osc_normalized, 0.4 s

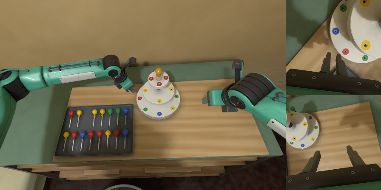R 612 -277 243, 41 14 -90, 33 -94 0, 70. L 677 96 83, 18 -23 -95, -64 -77 7, 14. Base. Camera 246 -153 763, 51 22 -83, 31 -95 -7

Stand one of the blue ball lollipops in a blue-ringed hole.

[0.000, 0.000, 0.000, 0.000, 0.000, 0.000, -0.28, -0.212, 0.062, 0.002, 0.185, 0.250, 0.346, 0.74, 0.000, 0.000, 0.000]
